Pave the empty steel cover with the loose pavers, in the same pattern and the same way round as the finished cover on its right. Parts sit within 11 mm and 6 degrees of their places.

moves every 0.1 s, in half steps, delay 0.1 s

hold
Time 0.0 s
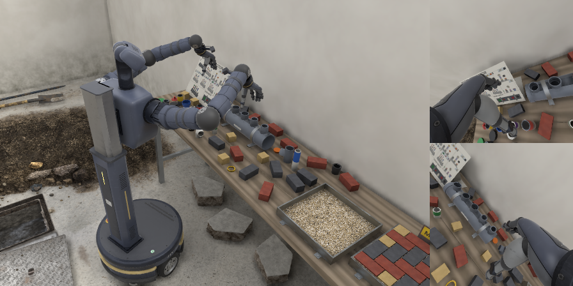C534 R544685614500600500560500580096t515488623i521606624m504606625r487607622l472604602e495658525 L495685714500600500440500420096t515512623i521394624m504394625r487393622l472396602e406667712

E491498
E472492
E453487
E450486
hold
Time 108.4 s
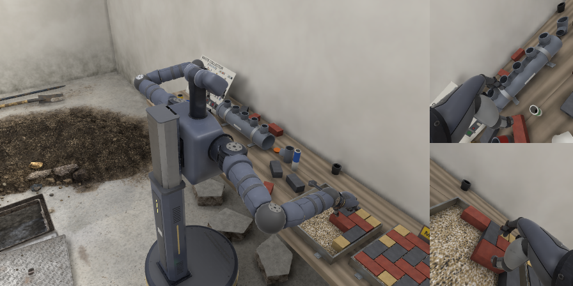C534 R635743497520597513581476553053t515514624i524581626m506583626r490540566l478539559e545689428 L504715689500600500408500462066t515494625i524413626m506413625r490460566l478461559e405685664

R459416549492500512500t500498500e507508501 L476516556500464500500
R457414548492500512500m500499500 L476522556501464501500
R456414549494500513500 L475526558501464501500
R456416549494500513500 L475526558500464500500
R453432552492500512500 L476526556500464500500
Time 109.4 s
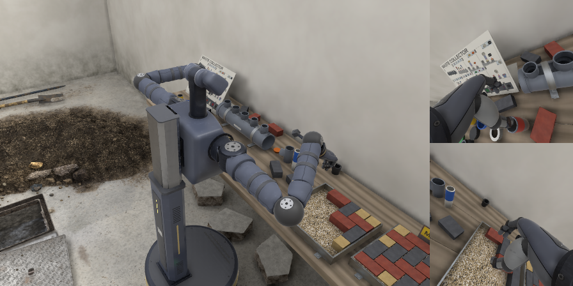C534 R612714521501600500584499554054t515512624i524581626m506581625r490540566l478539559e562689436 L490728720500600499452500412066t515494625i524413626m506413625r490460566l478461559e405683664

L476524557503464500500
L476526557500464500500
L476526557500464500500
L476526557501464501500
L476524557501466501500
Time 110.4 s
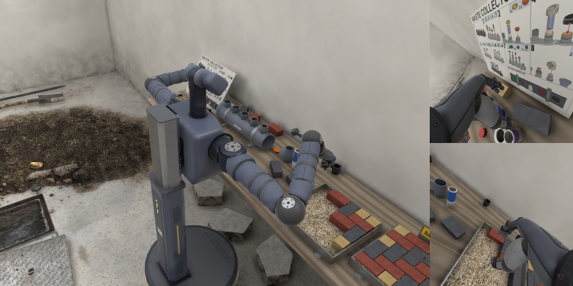C534 R612715521500600500584500554054t515512624i524581626m506581625r490540566l478539559e562689436 L477742751500600500518500402066t515494625i524413626m506413625r490460566l478461559e420692674

L475524558501464501500
L476524557500466500500
L477526555500468500500
L479526551501468501500
L484526539501474501500
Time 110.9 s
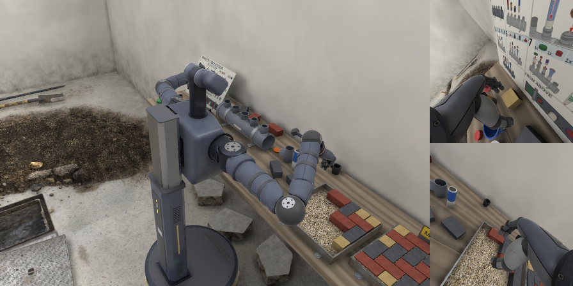C534 R612715521500600500584500554054t515512624i524581626m506581625r490540566l478539559e562689436 L471749766500600499548499412066t515494625i524413626m506413625r490460566l478461559e434699679

L489528528503482500500e539512511
L492522517503490500500e523502507
R499500499 Le510502504
hold
L500500500500500500500
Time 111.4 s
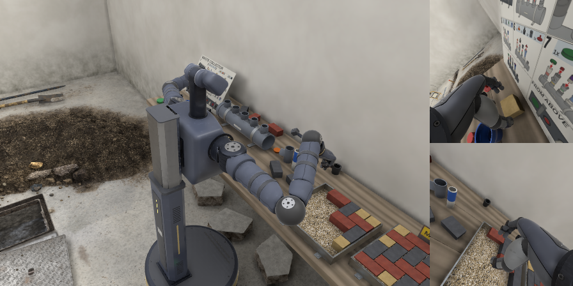C534 R612714521500600500584500554054t515512624i524581626m506581625r490540566l478539559e562689436 L469753771500600500556500417066t515494625i524413626m506413625r490460566l478461559e440701681

hold
hold
L500504500
L499512499
L499514499
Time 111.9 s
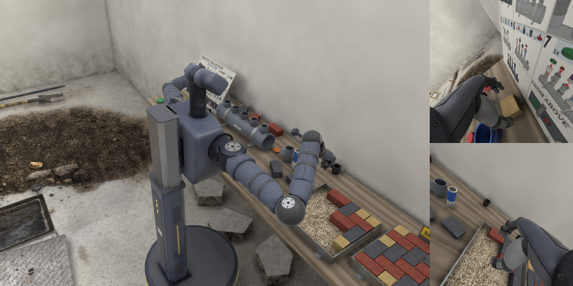C534 R612715521500600500584500554054t515512624i524581626m506581625r490540566l478539559e562689436 L469755771500600500556500417066t515494625i524413626m506413625r490460566l478461559e440701681

hold
hold
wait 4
L499498499
hold
hold
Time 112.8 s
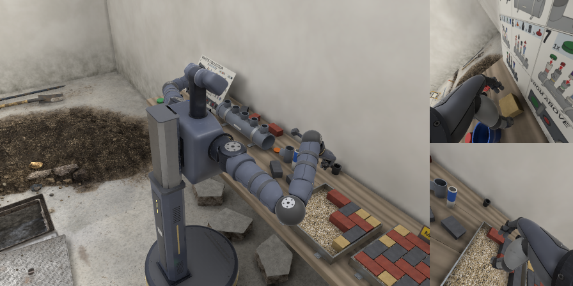C534 R612715521500600500584500554054t515512624i524581626m506581625r490540566l478539559e562689436 L469755770500600500556500417066t515494625i524413626m506413625r490460566l478461559e440701680

L500504500
L499526499
L499546499t500497500i500503500m500504500
R500500500 L500544500t500489500i500511500m500512500
L500528500m500512500
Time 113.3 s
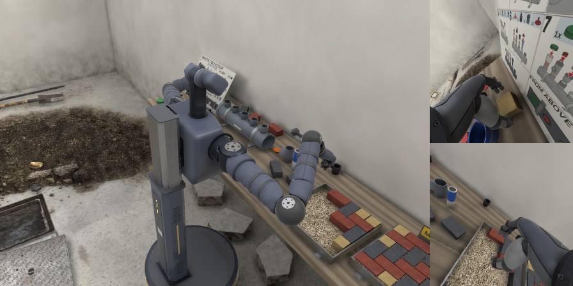C534 R612715521500600500584500554054t515512624i524581626m506581625r490540566l478539559e562689436 L468762770500600500556500417063t515493625i524415626m506415625r490460566l478461559e441704680

L500512500t500490500i500511500m500512500
Lt500500499m500505500
Lt500503500i500503500m500500499
Lt501484497i499508498m500508497r500500499
Lt503465492i498515496m499515495r500500497l501500498
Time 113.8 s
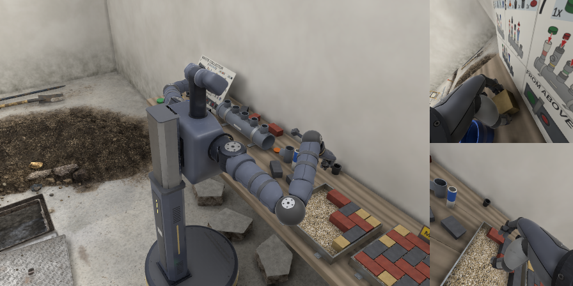C534 R612715521500600500584500554054t515512624i524581626m506581625r490540566l478539559e562689436 L469764770500600500556500417047t515488624i524426626m506425625r490460566l478461559e441704680

Lt505454484i498520494m499521492
L501496499i498521494r500500497l501499497
L503476497t504455484i498523494m499523492r500500497
L505452491l501500498
L514436478500504500500i497524493r500500497l500500498
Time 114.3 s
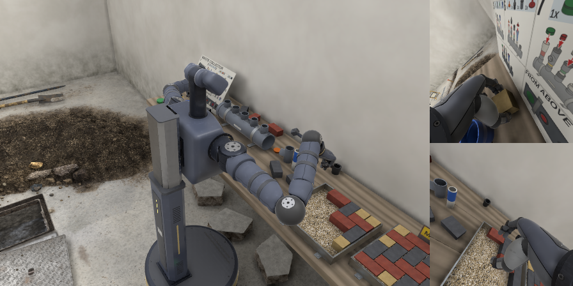C534 R612715521500600500584500554054t515512624i524581626m506581625r490540566l478539559e562689436 L469761770500600500556500417042t515484624i524427626m506427625r490460561l479460556e439703680

L529428464500508500500t504457485i498522494m500522492l500500498
L544432445500510500500t504459486i498521494m500521492r500499497l500500498
L556442432500512500500t503461488i498520495m500519493l500499498
L560448425500512500500t503463489i498518495r500499498l500499498
L560448425499514499500t503464490m499518494r500499498e486482498
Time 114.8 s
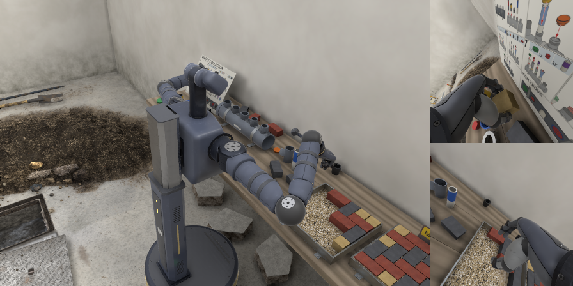C534 R612715521500600500584500554054t515512624i524581626m506581625r490540566l478539559e562689436 L480745757500600501548501412042t515484624i524427626m507427625r490459558l478459552e432698679

R500500500 L560450425497514500500t503465490l500499499e493482499
L561450423497514500500i498517496r500499499
L563450424500514500500
L563450424500514500500
L563450424497514500500
